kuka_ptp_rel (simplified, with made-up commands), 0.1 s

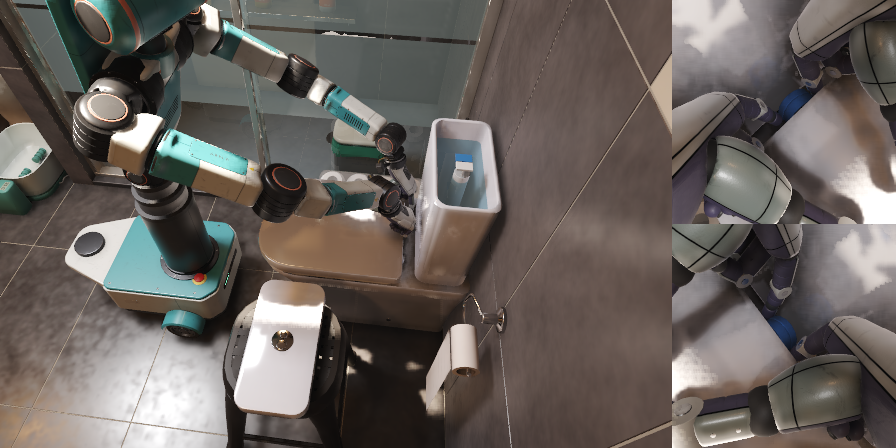R joints 77 1 -100 39 68 -40 32, 669 35 432, -23 -3 -97, 92 32 -23, 62, tips 87 -15 94, 21 95 122, 5 29 74, -8 26 68, -19 29 65. L joints 64 22 -63 51 61 -52 13, 664 134 439, -34 -11 -94, -92 24 30, 75, tips 51 20 113, 27 -111 115, 5 -29 74, -8 -26 69, -19 -29 66. Torso joints 168. Camera 594 -781 1508, -7 60 -79, 99 12 1

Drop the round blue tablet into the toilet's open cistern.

R: PTP_REL {A1 0.41, A2 0.49, A3 0.03, A4 1.07, A5 -0.26, A6 -0.44, A7 0.57}
R: GRIP(67.8)
R: SET_index({index_x 0.6, index_y 2.9, index_z -0.9})
L: PTP_REL {A1 0.17, A2 0.31, A3 0.06, A4 0.71, A5 -0.09, A6 -0.49, A7 0.39}
L: GRIP(74.7)
